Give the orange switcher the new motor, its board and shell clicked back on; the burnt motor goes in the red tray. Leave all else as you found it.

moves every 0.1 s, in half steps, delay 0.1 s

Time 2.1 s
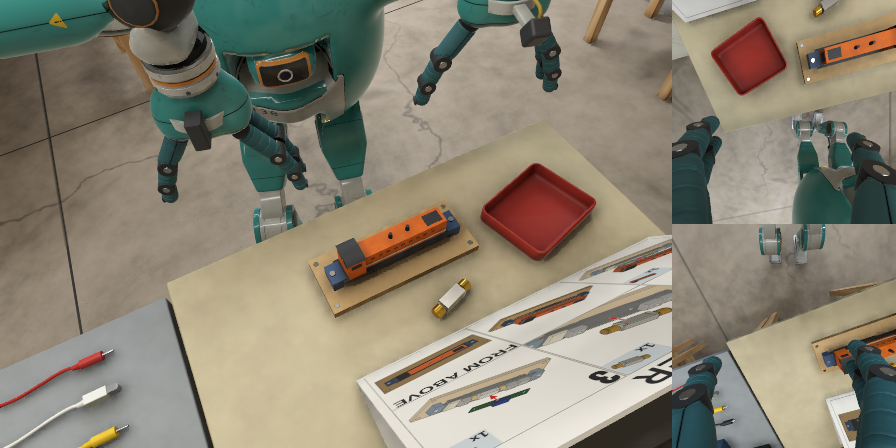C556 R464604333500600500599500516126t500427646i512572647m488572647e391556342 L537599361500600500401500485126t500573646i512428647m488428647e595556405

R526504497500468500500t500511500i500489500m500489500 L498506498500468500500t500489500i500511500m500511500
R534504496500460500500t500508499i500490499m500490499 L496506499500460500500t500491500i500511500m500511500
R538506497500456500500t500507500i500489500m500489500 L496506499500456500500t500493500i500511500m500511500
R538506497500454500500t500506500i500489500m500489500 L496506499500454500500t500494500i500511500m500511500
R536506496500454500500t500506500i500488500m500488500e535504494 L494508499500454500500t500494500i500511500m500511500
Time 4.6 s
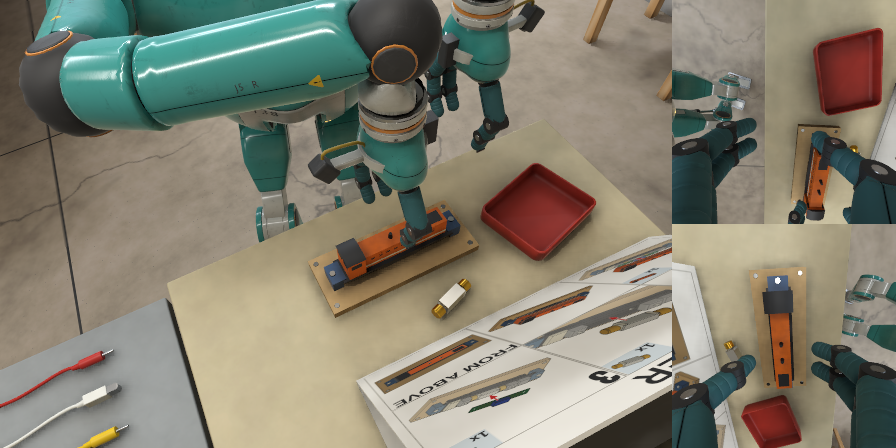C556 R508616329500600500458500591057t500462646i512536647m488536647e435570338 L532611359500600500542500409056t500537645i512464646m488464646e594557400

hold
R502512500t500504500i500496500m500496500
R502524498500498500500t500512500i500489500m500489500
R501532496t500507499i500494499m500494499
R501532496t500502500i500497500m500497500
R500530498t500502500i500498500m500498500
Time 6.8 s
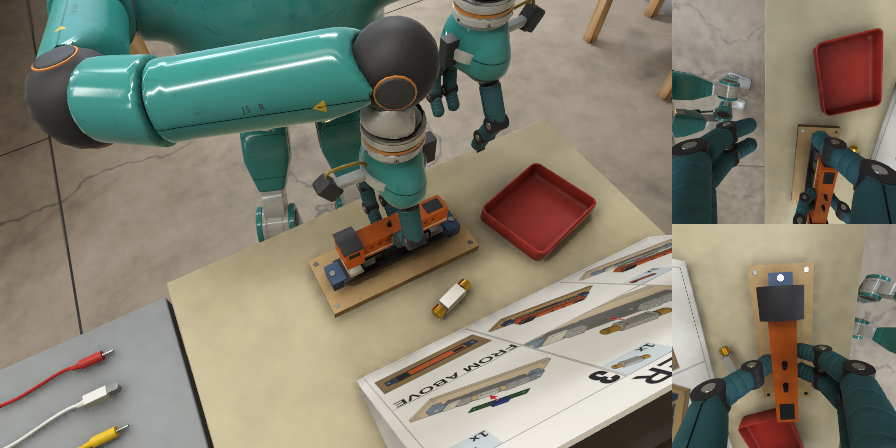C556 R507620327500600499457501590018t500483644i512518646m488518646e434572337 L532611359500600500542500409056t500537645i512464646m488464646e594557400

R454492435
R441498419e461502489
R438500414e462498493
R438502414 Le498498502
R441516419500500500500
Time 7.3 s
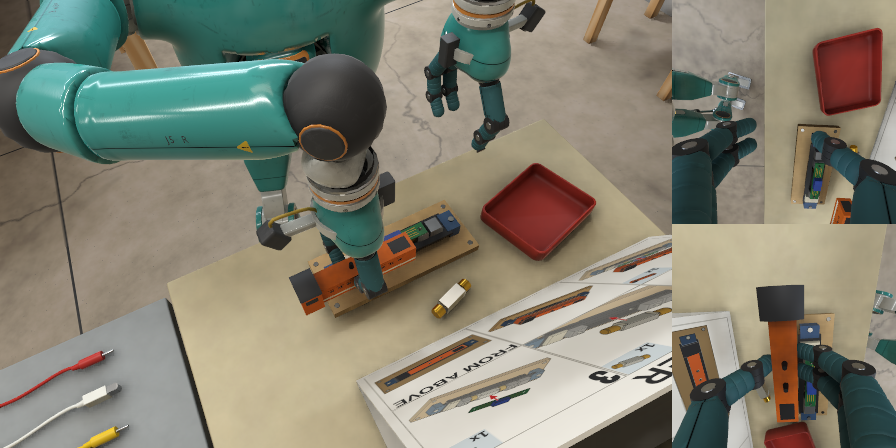C556 R493618307500600500457500590018t500483644i512518646m488518646e424573335 L532612359500600500542500409057t500537645i512464646m488464646e594557401

R451526430
R465552451
R481556473
R494546491
R500530498
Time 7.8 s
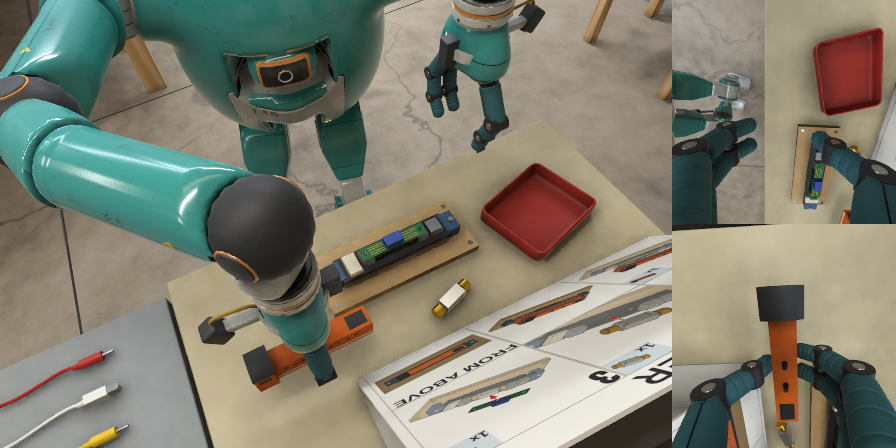C556 R483629293500600500457500590018t500483644i512518646m488518646e420579333 L532611359500600500542500409057t500537645i512464646m488464646e594556401

R500514500
hold
hold
hold
R500506502
R500514500
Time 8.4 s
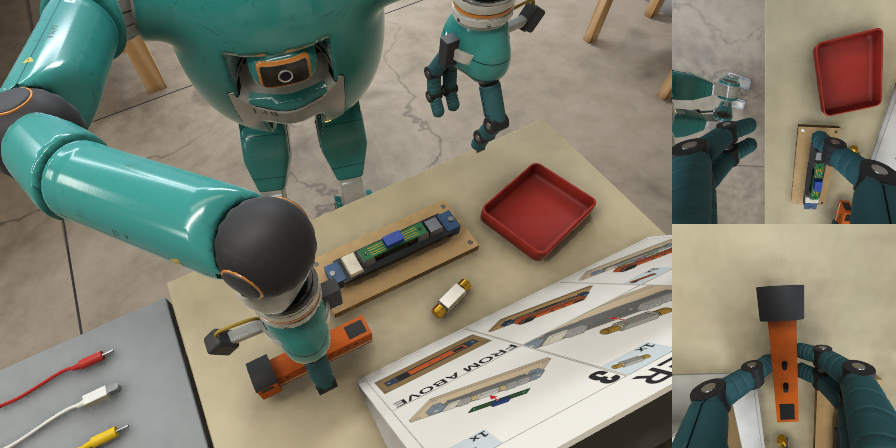C556 R483632293500600499457500590018t500483644i512518646m488518646e420581333 L532611359500600500542500409057t500537645i512464646m488464646e594556401

R500518500
R502516500t500520491i500484494m500484494
R502512500t500507497i500494498m500494498
R500506500t500499500i500501500m500501500
Rt500498500i500502500m500502500
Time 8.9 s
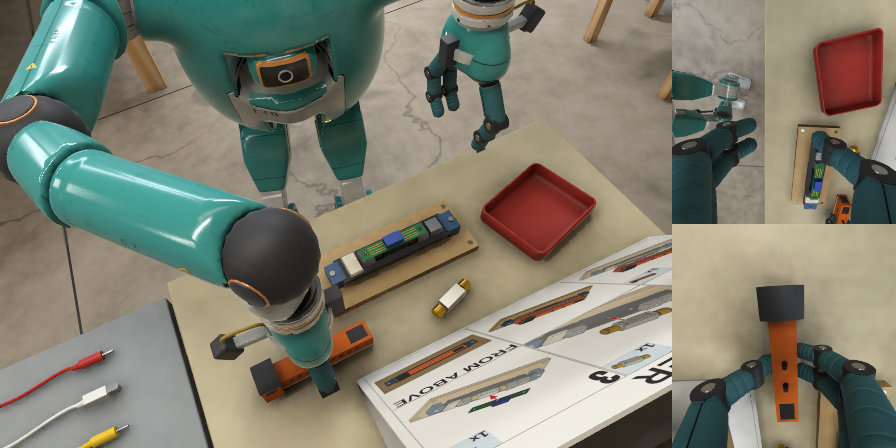C556 R483636293500600500457500590018t500482644i512518646m488518646e420583333 L532611359500600500542500409057t500537645i512464646m488464646e594556401

Rt500497500i500503500m500503500
Rt500497500i500504500m500504500
Rt500497500
Rt500497500
R500498500t500497500i500502500m500502500
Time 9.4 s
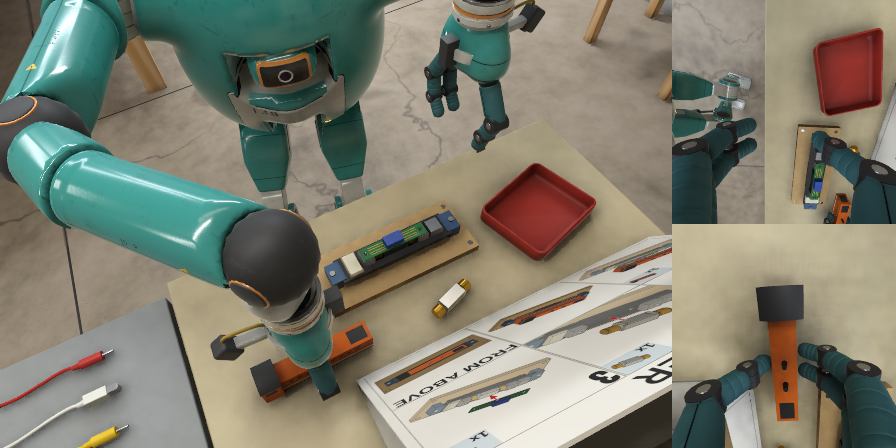C556 R483636293500600500457500590029t500477645i512523646m488523646e420583333 L532611359500600500542500409057t500537645i512464646m488464646e594556401

R500486500
R502468502t500498501
R508444513
R519430527t500503501i500497501m500497501
R538442552t500505500i500496500m500496500e516462509
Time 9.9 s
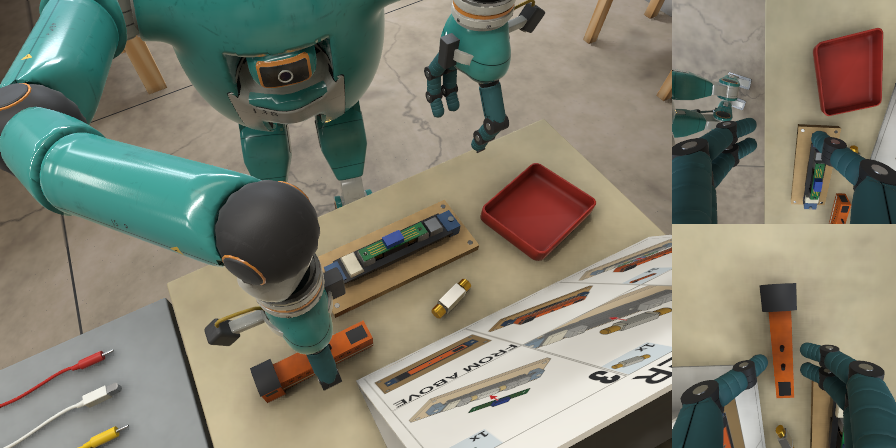C556 R485625296500600499457501590032t500475646i512524646m488524646e421577334 L532611359500600500542500409057t500537645i512464646m488464646e594556401

R554466574i500495500m500496500e522472510
R560482585t500503499i500497499e528486507
R562492588t500508498i500494499m500494499e534494508
R561494583t500502500i500499500m500499500e539492511
R556496575502500500500t500504499i500497499m500496499e539490513
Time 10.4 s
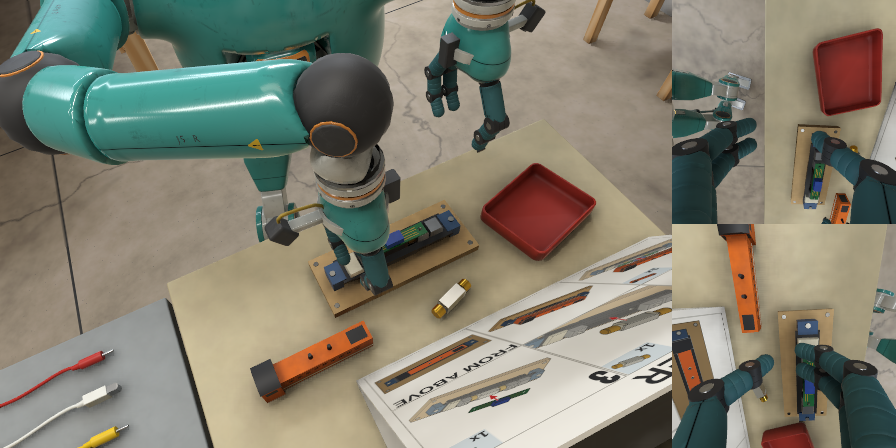C556 R501619318500600499457501590018t500483644i512518646m488518646e430572336 L532611359500600500542500409057t500537645i512464646m488464646e594556401

R541496558t500496501i500502501m500501501
R527498540
R516508522
R505516507m500501500
R500512500
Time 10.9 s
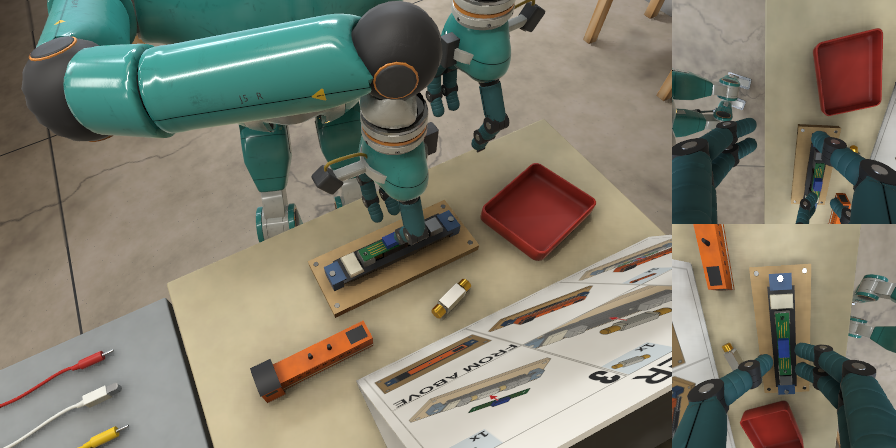C556 R508620328500600500457500590023t500480645i512519647m488519647e435572338 L532611359500600500542500409057t500537645i512464646m488464646e594557401

hold
R500500500
hold
R500502500
R500512500
R500522500
R500528500
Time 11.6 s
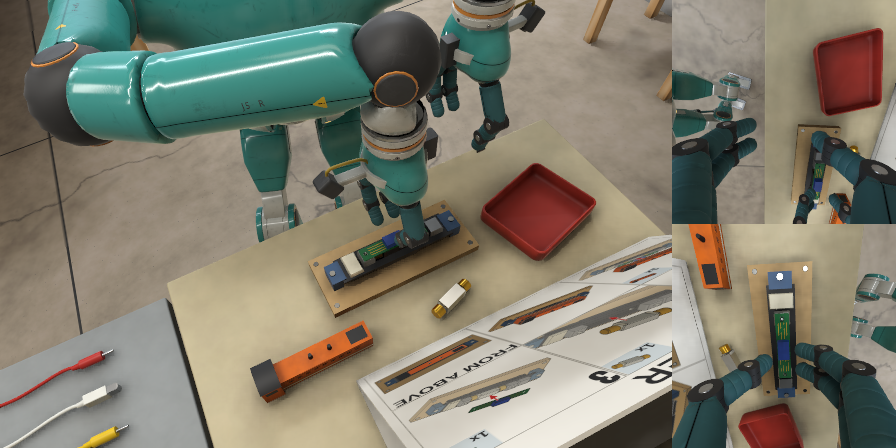C556 R508623328500600500457500590023t500479645i512519647m488520647e434574337 L532611359500600500542500409057t500537645i512464646m488464646e594557401

R500528500t500504500i500495500m500495500
R500520500
R500512500t500505500i500494500m500495500
Rt500504500i500494500m500494500
Rt500504500i500494500m500495500
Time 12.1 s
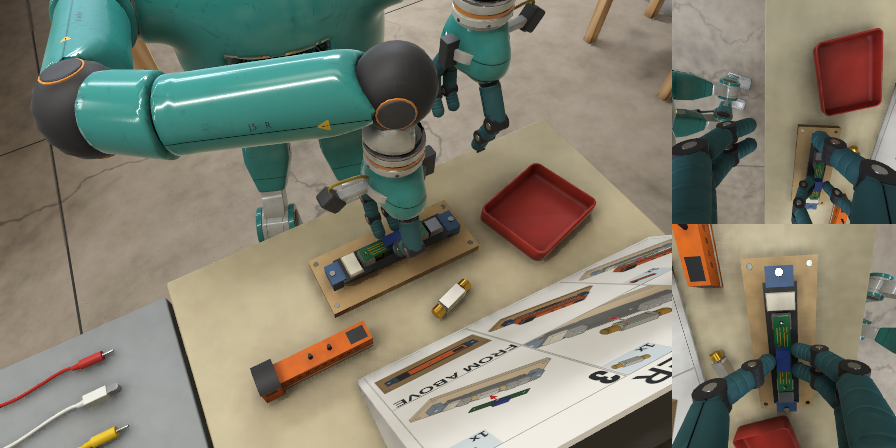C556 R508628328500600500457500590013t500484645i512514647m488515647e434577337 L532611359500600500542500409057t500537645i512464646m488464646e594557401

Rt500501500i500499500m500499500
Rt500508497i500493497m500494497
Rt500517492i500487494m500487494
R500500498t500523488i500482491m500482492
R500496498
R500484500i500482492
R498472498 L498500498
R482470491 L492502489
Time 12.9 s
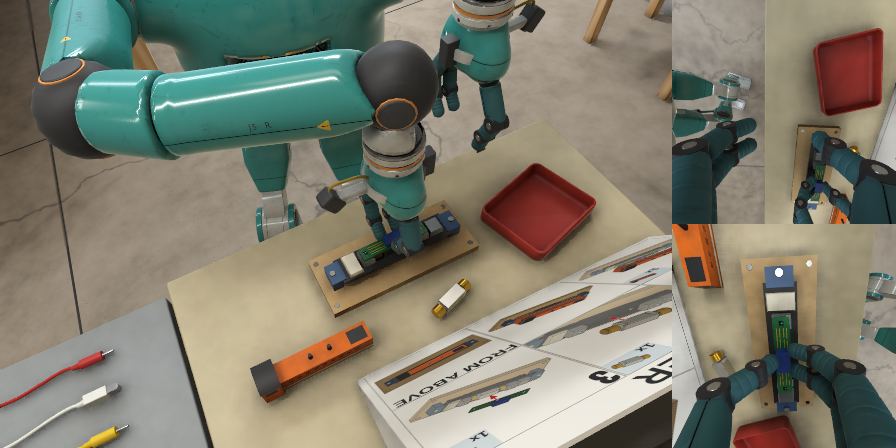C556 R508626328500600500457500590008t500487645i512512646m488512646e434575337 L532611359500600500542500409057t500537645i512464646m488464646e594557401

R462472482 L482504477
R436484471e441492486 L466508455
R416494460e422498483 L450512436t500496500i500504500m500504500
R409500455e416502486 L440514425t500488500i500512500m500512500
R409502457e417504492 L437516420500498500500t500488500i500512500m500512500
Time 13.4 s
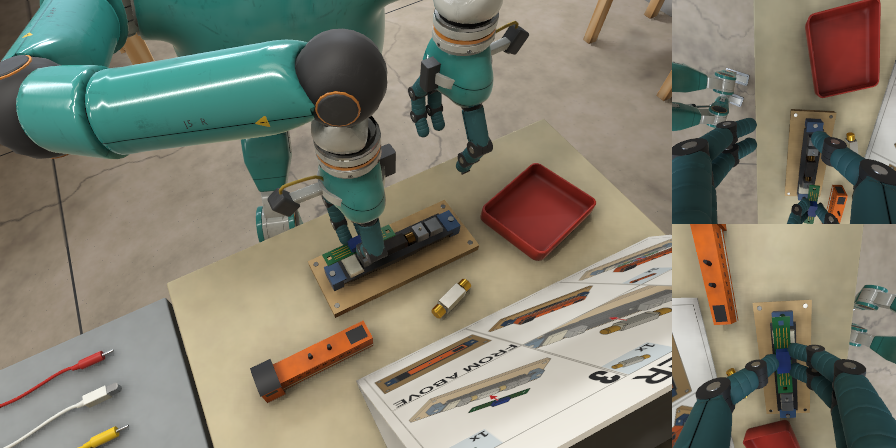C556 R492621320500600500457500590008t500487644i512512646m488512646e417574334 L523613348500600500542500409053t500536645i512466647m488466647e584553386

R423500465e432504496 L442514425t500488500i500512500m500512500
R438498472e451504499 L450512434t500496499i500503499m500503499
R458498481e466496502 L460508446t500487496i500510497m500510497
R474500488e480502500 L471510463t500497500i500502500m500502500
R489498494500500502500e492500501 L484512480t500490497i500508498m500508498
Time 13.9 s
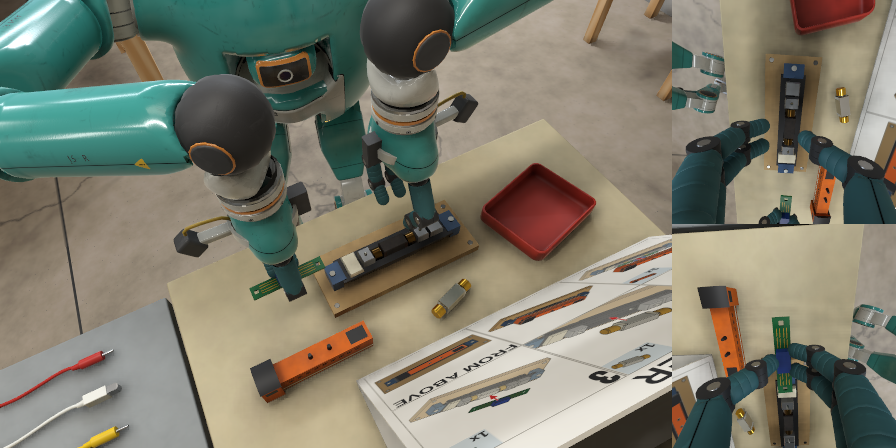C556 R475621312500600500457500590008t500487644i512512646m488512646e404574333 L509617330501600501543500410021t500519644i512480645m488480645e570553371

L495516495t500504502i500499502m500499502
L502512500
R500500502
Lt500502501
hold
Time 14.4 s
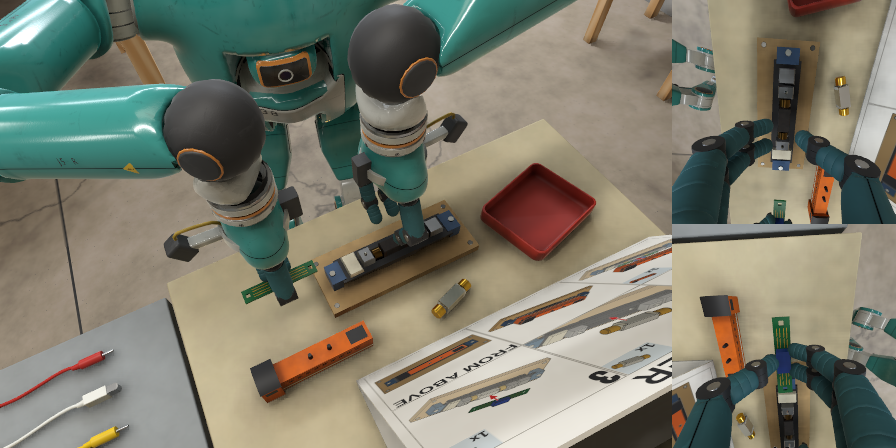C556 R474621312499600500457500590008t500487644i512512646m488512646e404574334 L508619328500600500543500410023t500521645i512480647m488480647e569554370

L500502502
L500508502
L500518500
L502530500500502500500
L502536502
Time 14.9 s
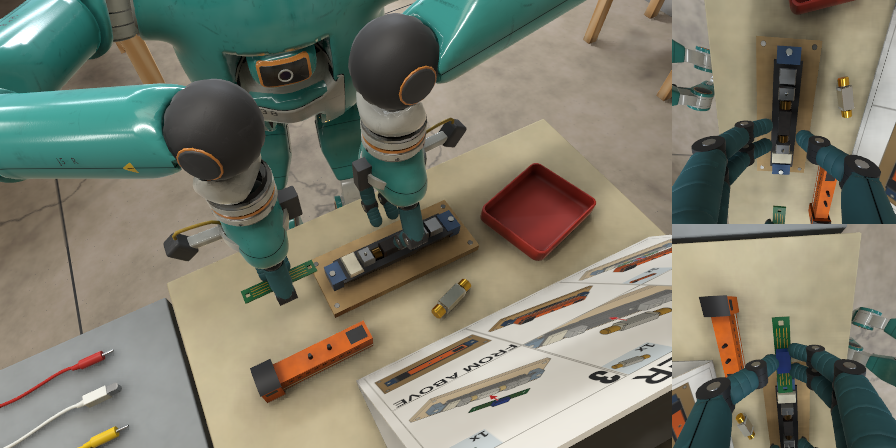C556 R474621312499600500457500590008t500487644i512512646m488512646e404574334 L508623328500600500542500409024t500521646i512480647m488480647e570556369

L500534502
L500528500t500496500i500505500m500505500
L500518500t500495500i500506500m500506500
L500510500t500495500i500506500m500506500
L500504500t500495500i500506500m500506500
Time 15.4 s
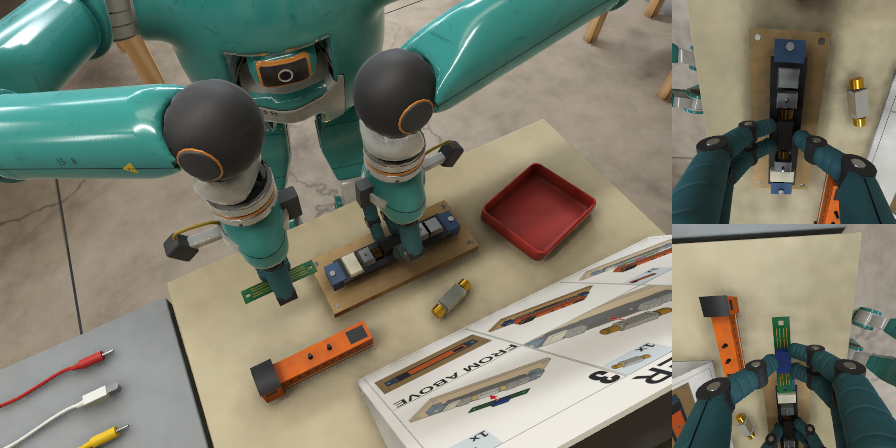C556 R474621312499600500457500590008t500487644i512512646m488512646e404574334 L509630328500600500542500409015t500517646i512485647m488485647e570558368

Lt500499500i500506500m500506500
Lt500495498i500504498m500504498
Lt500487494i500509495m500509495
Lt500479490i500514493m500514493
L500488500t500478489i500515493m500515493
L500474500t500479490
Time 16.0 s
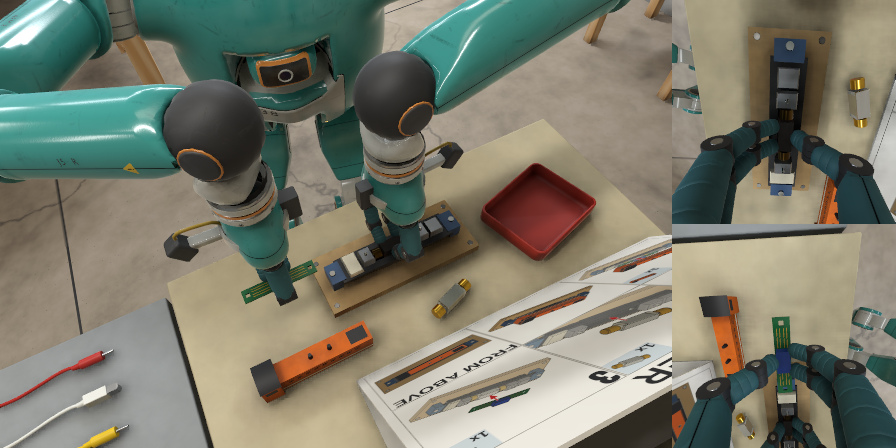C556 R474621312499600500457500590008t500487644i512512646m488512646e404574334 L509629328500600500542500409010t500515645i512488646m488487646e570558368

L506458501m500516493
L515450505i500516493
L543462513
L571482520
L592494526e564506562
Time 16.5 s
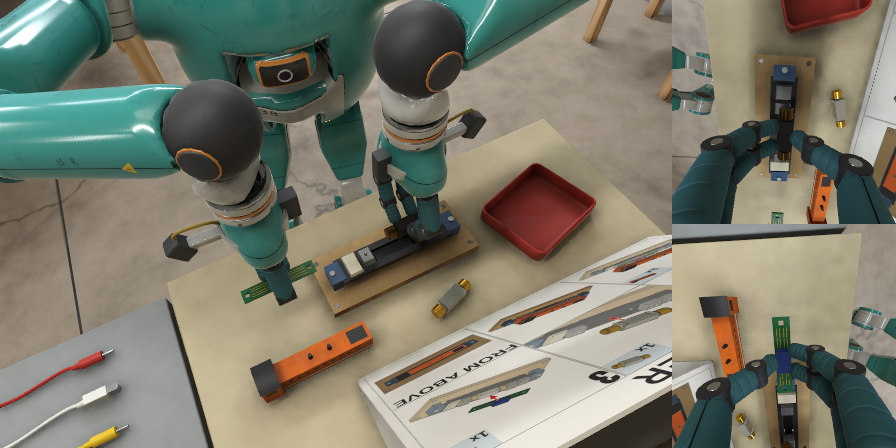C556 R474621312500600500457500590008t500487644i512512646m488512646e404574334 L518620331500600500542500409010t500515645i512488646m488488646e577556375

L603498528e566510572
L605500528e562516574
L605500528e556520575
L603500528e550522574
L596504528e541522568
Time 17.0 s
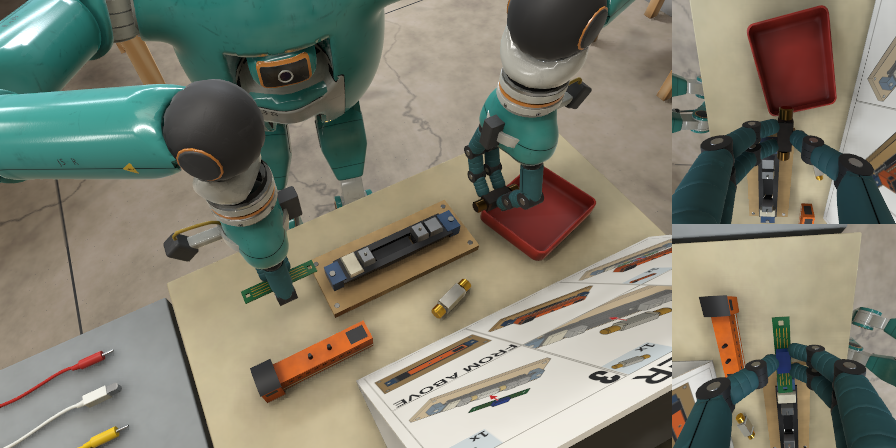C556 R474621312499600500457500590008t500487644i512512646m488512646e404574334 L546619339500600500542500409010t500515645i512488646m488488646e594561396

L573520520
L547534512
L523534506
L507526503
L500514500
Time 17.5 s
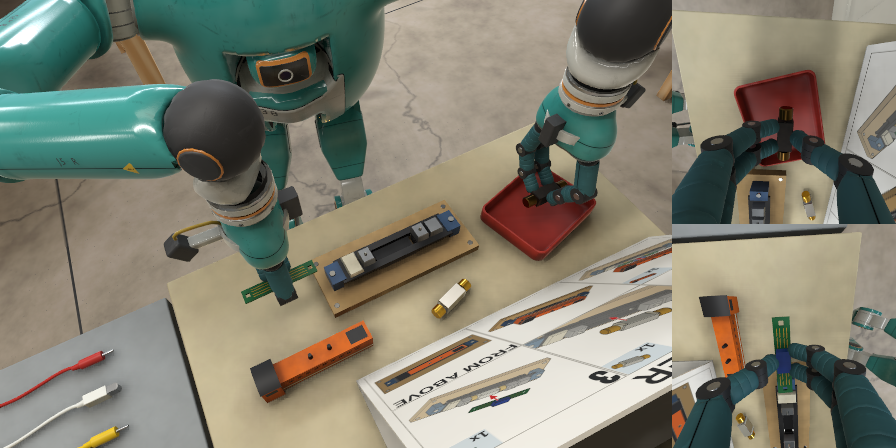C556 R474621312499600500457500590008t500487644i512512646m488512646e404574334 L558627342500600500542500409010t500515645i512488646m488488646e599565405

Rt500521490m500482492
hold
hold
L500512500
L500526500
L500534500
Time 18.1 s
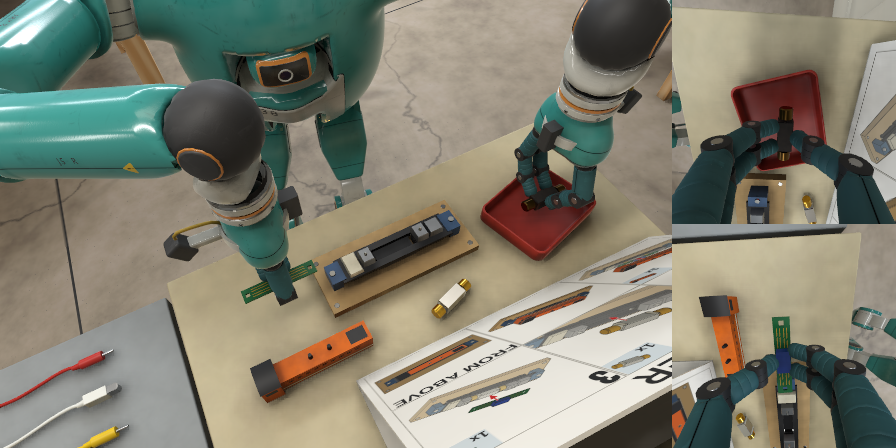C556 R474621312499600500457500590008t500487645i512512646m488512646e404574334 L558628342500600500542500409010t500515645i512488646m488488646e599565404

L500532502t500485493i500512495m500512495
L500520502t500495498i500504499m500504499
L500508500t500501500i500499500m500499500
Lt500502500i500498500m500498500
Lt500503500i500497500m500497500
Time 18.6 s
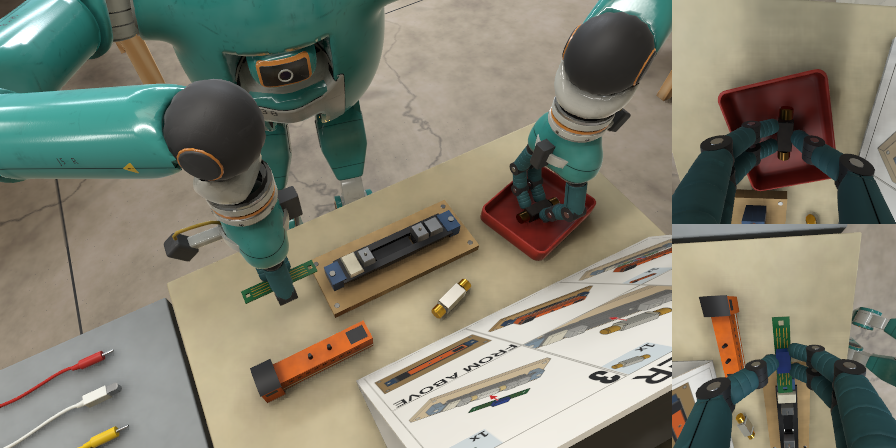C556 R474621312499600500457500590008t500487645i512512646m488512646e404574334 L558635342500600500542500409013t500517645i512486647m488486647e599567404

Lt500504500i500496500m500496500
hold
Lt500501500i500496500m500496500
L500498500t500501500i500497500
L500488500
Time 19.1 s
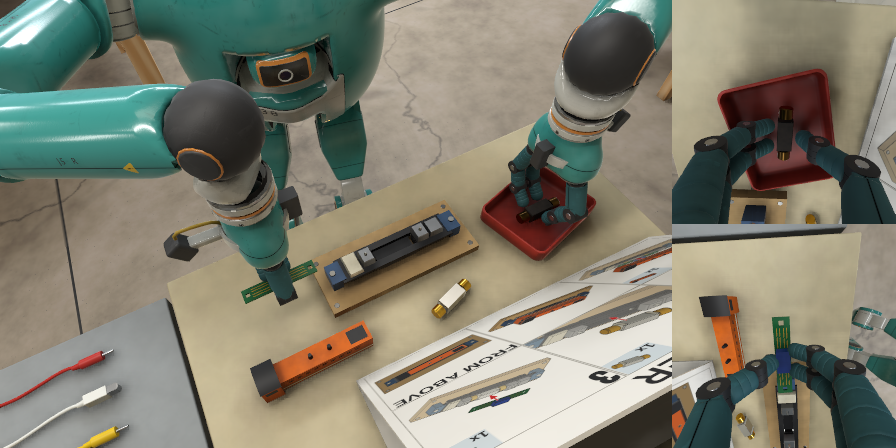C556 R474621312499600500457500590008t500487645i512512646m488512646e404574334 L558635342500600500542500409022t500520645i512481647m488481647e599567404

L500474500
L495454495m500499500
L486442488500496500500
L466454469500490500500e477476461
L447474451502486500500
